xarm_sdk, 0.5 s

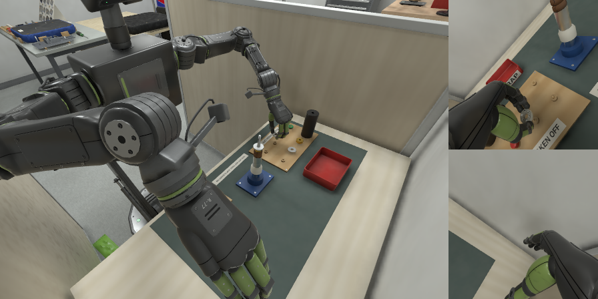R 653 -244 310, 0 0 -100, 100 0 0, 96, tips 15 -12 123, 21 106 124, 4 106 125, -13 107 122, -28 104 102. L 432 332 64, 2 -1 -100, -94 33 -2, 22, tips 15 -27 124, 24 -64 125, 7 -65 126, -10 -41 58, -22 -42 52. Base. Camera 739 -344 645, -49 55 -68, 77 64 -3
right.set_servo_cartesian([653.3, -243.8, 310.2, -179.8, 0.0, 90.0])
right.set_gripper_position(850)
right.move_thumb(14.9, -12.0, 123.1)
right.move_index(21.1, 105.7, 124.2)
right.move_middle(3.9, 106.3, 125.3)
right.move_ring(-12.6, 106.7, 121.6)
right.move_little(-28.2, 104.4, 102.2)
left.set_servo_cartesian([432.1, 332.3, 64.2, -178.6, -0.1, -109.3])
left.set_gripper_position(197)
left.move_thumb(15.4, -27.3, 124.2)
left.move_index(23.7, -63.9, 125.0)
left.move_middle(6.6, -65.1, 125.5)
left.move_ring(-10.3, -41.3, 57.5)
left.move_little(-21.5, -41.6, 52.0)
base.move(0.0, 0.0, 0.0)

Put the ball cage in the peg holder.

right.set_servo_cartesian([653.4, -243.6, 310.1, -179.9, 0.0, 90.0])
left.set_servo_cartesian([433.1, 332.8, 41.6, -178.6, -0.1, -109.3])
left.set_gripper_position(61)
left.move_thumb(15.3, -33.5, 123.0)
left.move_index(22.9, -61.6, 124.9)
left.move_middle(6.5, -60.4, 124.0)
left.move_ring(-10.1, -41.1, 57.7)
left.move_little(-20.8, -41.1, 52.3)
base.move(0.2, 0.0, 0.0)
